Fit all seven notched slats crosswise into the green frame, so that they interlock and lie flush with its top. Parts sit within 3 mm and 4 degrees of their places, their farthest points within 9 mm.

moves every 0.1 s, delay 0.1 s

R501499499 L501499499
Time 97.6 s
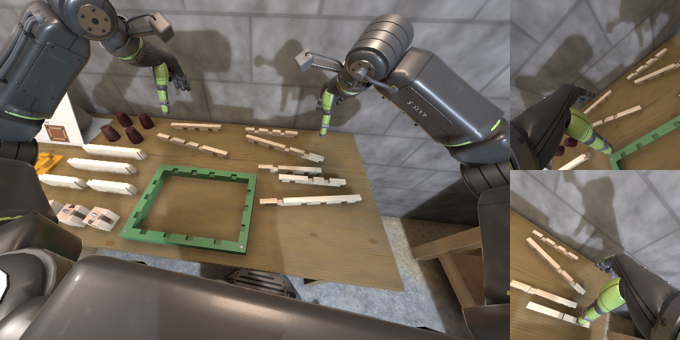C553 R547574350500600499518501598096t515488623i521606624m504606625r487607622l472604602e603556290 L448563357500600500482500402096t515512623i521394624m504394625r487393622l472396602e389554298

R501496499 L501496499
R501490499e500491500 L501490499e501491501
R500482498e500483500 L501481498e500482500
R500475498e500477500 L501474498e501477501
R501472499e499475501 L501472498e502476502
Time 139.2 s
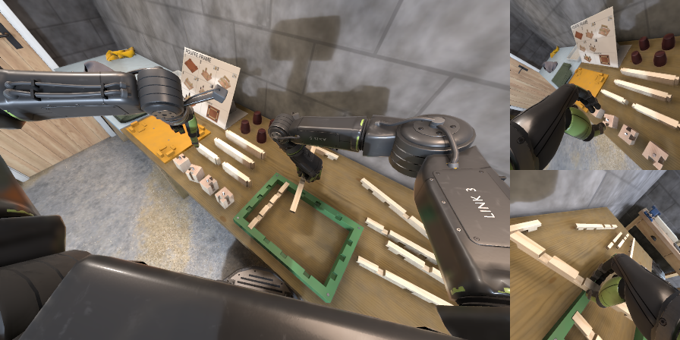C553 R545628338501600502591500458013t516532625i520561626m504560625r490540567l479539559e575554303 L455589346500600500534500406027t515475625i523432626m507432626r490460566l478461560e391533297

R488500470500532500500e501498500
R488499470500532500500
R488500469500533501500
R487499469500532501500
R487499470500532500500
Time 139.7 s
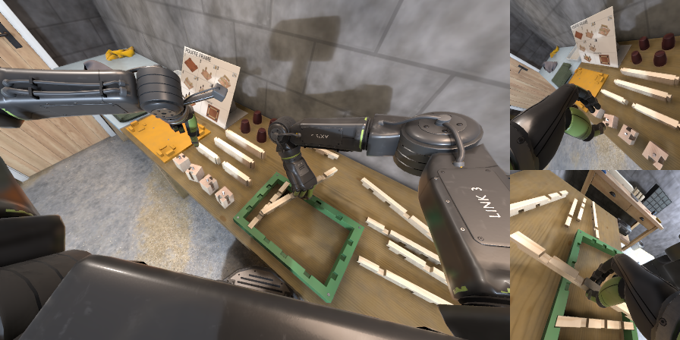C553 R538627321503600501547500412013t516532625i520561626m504560625r490540567l479539559e579554302 L455588346500600500534500406027t515475625i523432626m507432626r490460566l478461560e392533297

R487500470500532500500
R488500470500532500500
R488500469500532500500
R488499470500532501500
R488501470500532501500
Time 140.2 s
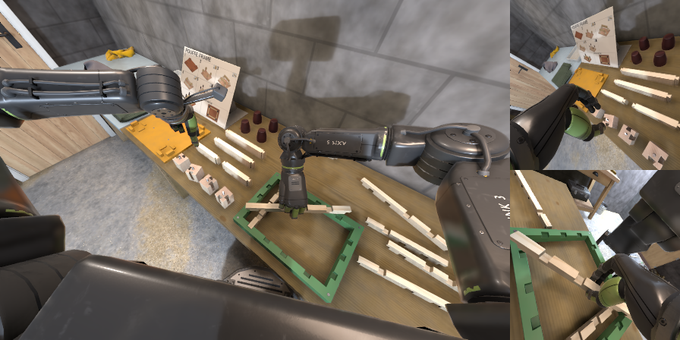C553 R532627307504600500496500400013t516532625i520561626m504560625r490540567l479539559e588556298 L455588346500600500534500406027t515475625i523432626m507432626r490460566l478461560e391533296

R488504471499531501500
R489508473499527500500
R491512478500523500500
R495516486500515500500
R498516493500507501500
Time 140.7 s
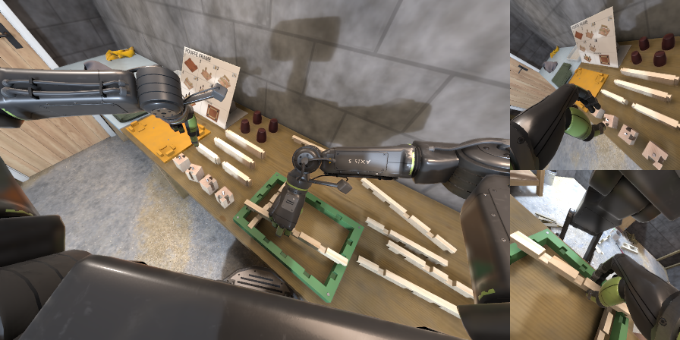C552 R525632292503600497444500417013t516532625i520561626m504560625r490540567l479539559e600560292 L455588346500600500534500406027t515475625i523432626m507432626r490460566l478461560e391533297

R500510497
hold
R501499499500500500500
hold
hold
R500500499500501499500
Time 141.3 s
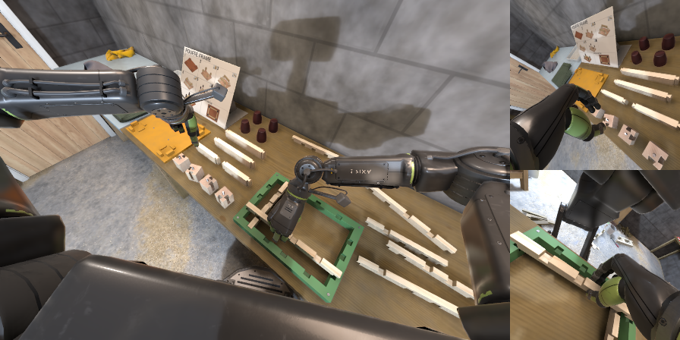C553 R525635291503600497441499419013t516532625i520561626m504560625r490540567l479539559e600561291 L455588346500600500534500406027t515475625i523432626m507432626r490460566l478461560e391533297

R500502499
R500502499500501499500
R500502499500501499500
R500503499
R500504499
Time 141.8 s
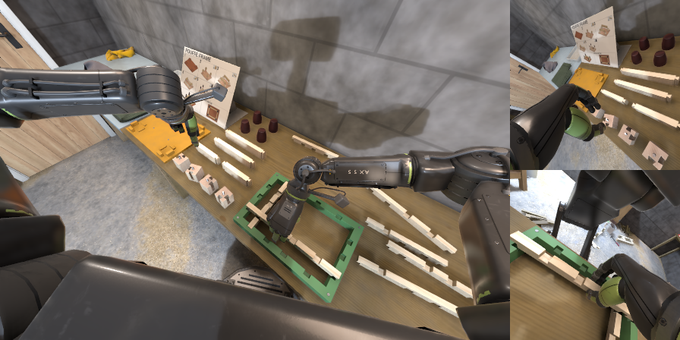C553 R524637291505600497440500420013t516532625i520561626m504560625r490540567l479539559e599562292 L455588346500600500534500406027t515475625i523432626m506432626r490460566l478461560e391533297

R500505499
R501506499
R501507498
R500506498
R500506499
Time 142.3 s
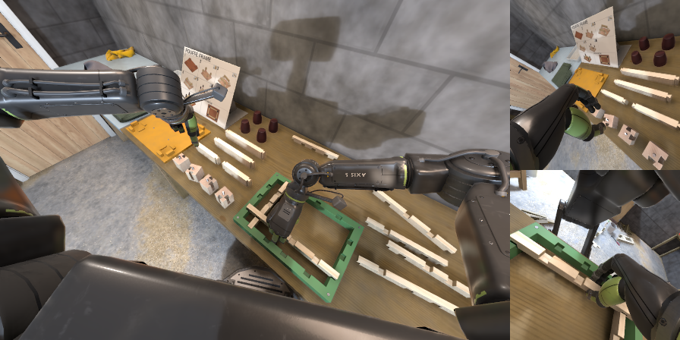C553 R524640291505600496440500420013t516532625i520561626m504560625r490540567l479539559e599564292 L455588346500600500534500406027t515475625i523432626m507432626r490460566l478461560e391533297

R501506500
R501506499
R501506499
hold
hold
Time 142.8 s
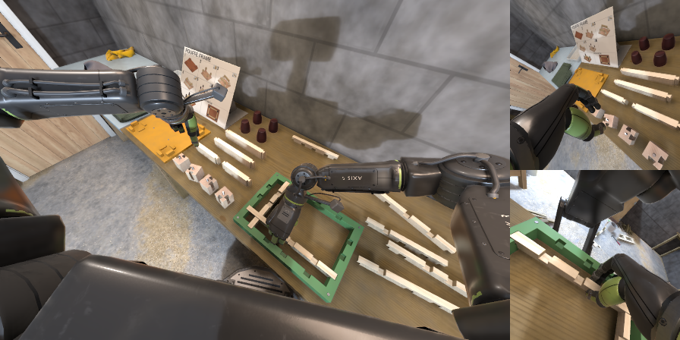C553 R524644291505600496440500420013t516532625i520561626m504560625r490540567l479539559e598566292 L455588346500600500534500406027t515475625i523432626m507432626r490460566l478461560e391533297

hold
Rt498503499i501500499m500501500
Rt499501500i500500499m500501500
R500499499t500499500i500501500
R500498499t500497500i499502500m500502500
R500497499t501495500i499504501m500504500
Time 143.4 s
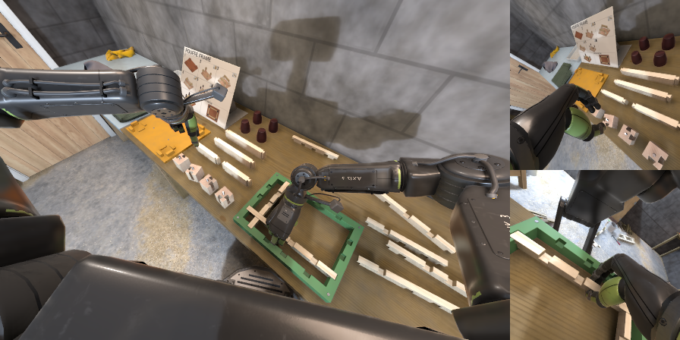C553 R524644291505600496440500420016t515531625i521563626m504562625r490540567l479539559e598566292 L455588346500600500534500406027t515475625i523432626m507432626r490460566l478461560e391533297

R501494498t500493499i501506500m501508500
R502487498t500495499i502505499m501506500
R505479497t499498499i503502499m501505500
R518472495501500500500m501500500
R532470492t500501500m501499500
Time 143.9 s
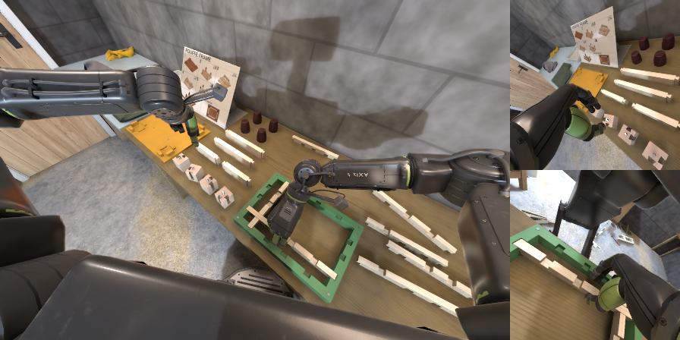C553 R527635290505600497440501420029t515525624i523568625m505569625r490540567l479539559e602561290 L455588346500600500534500406027t515475625i523432626m507432626r490460566l478461560e391533297

R544476489501500500500t500501500i501500500
R551484487501500500500
R554491486501500500500
R554494486501500499500
R554497487501500499500
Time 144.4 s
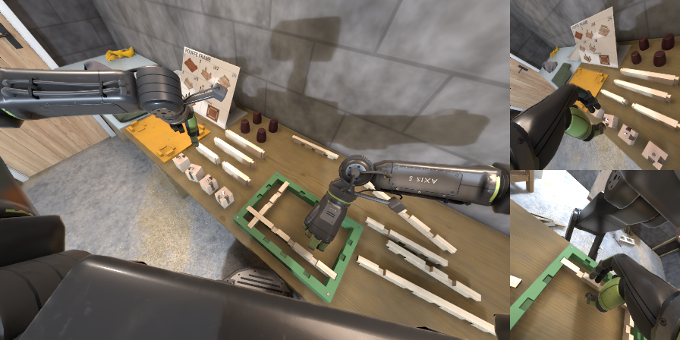C552 R551628285504600499440502420027t515526624i524568625m506568625r490540567l479539559e619555275 L455588346500600500534500406027t515475625i523432626m506432626r490460566l478461560e391533297

R554498487501500499500
R554499487501500499500
R554500487501500499500
R553500487501500499500
R554500487501500499500
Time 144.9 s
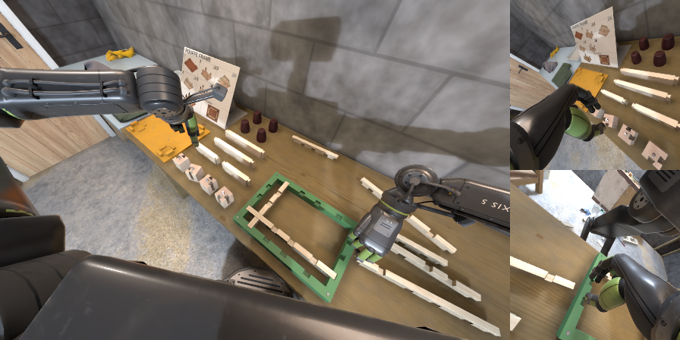C552 R580627279505600502439504421027t515526624i524568625m506568625r490540567l479539559e632553249 L455588346500600500534500406027t515475625i523432626m506432626r490460566l478461560e391533297

R554499487501500500500
R554499487502500499500
R553499488
R553500488501500499500
R553501487501501499500
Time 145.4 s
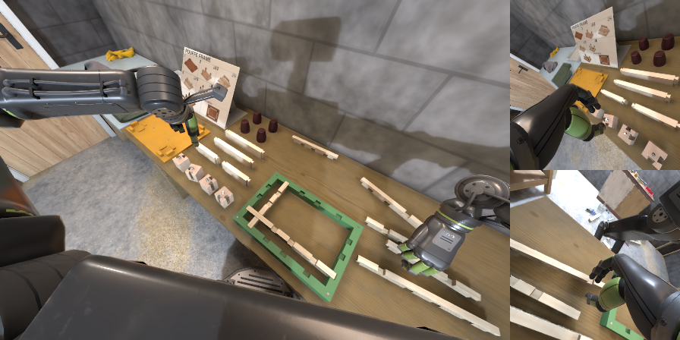C552 R611627272504600505439507421027t515526624i524568625m506568625r490540567l479539559e635554224 L455588346500600500534500406027t515475625i523432626m507432626r490460566l478461560e391533297

R552502487501501499500
R547505489501500499500
R541508491
R529513493501500499500
R516514496
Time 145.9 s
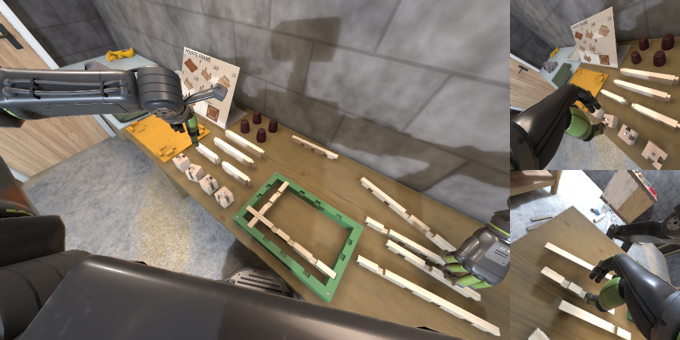C552 R635632266505600507438508422027t515526624i524568625m506568625r490540567l479539559e635554218 L455588346500600500534500406027t515475625i523432626m506432626r490460566l478461560e391533297

R506509498
R501502499
hold
hold
hold
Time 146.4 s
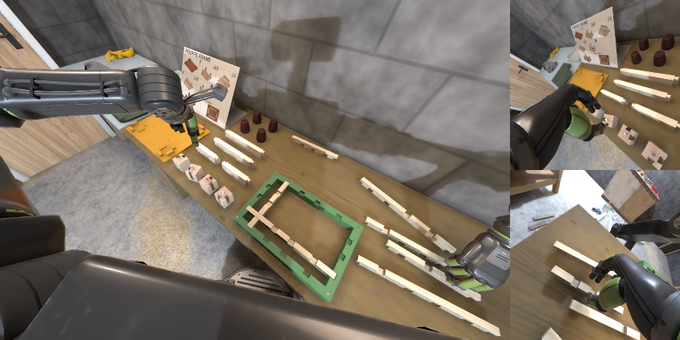C552 R637634266505600507438509422027t515526624i524568625m506568625r490540567l479539559e635554219 L455588346500600500534500406027t515475625i523432626m507432626r490460566l478461560e391533297

R499499500
R498499501
hold
hold
R498498499
hold
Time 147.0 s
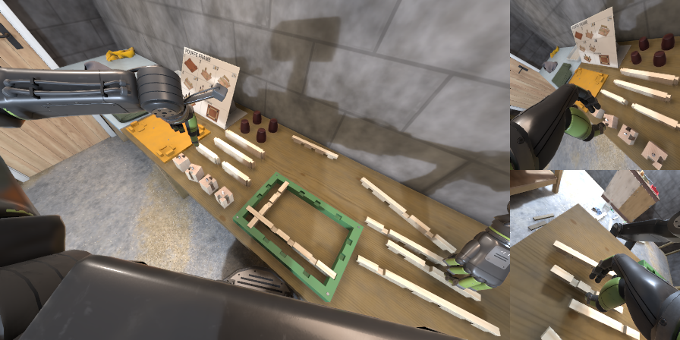C552 R636634266505600507438509422027t515526624i524568625m506568625r490540567l479539559e635554219 L455588346500600500534500406027t515475625i523432626m507432626r490460566l478461560e391533297

R499499499
R499503498
R498508497
R498512497
R498513497
